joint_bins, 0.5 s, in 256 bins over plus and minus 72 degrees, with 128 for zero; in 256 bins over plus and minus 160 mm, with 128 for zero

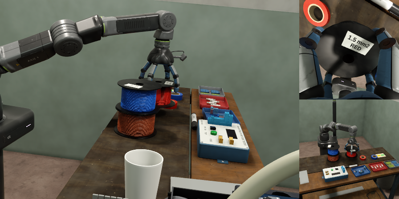R joints -13 59 46 29 141 -99 -40, 609 271 121, 0 0 -100, -28 -96 0, 138, tips 0 -82 146, 76 -2 147, 0 72 148, -75 -2 147. Camera 831 -1053 441, -18 95 -27, 97 21 9

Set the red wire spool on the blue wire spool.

139 106 132 140 137 120 129 209 128 128 128 128 127 128 129 129 128 128 127 127
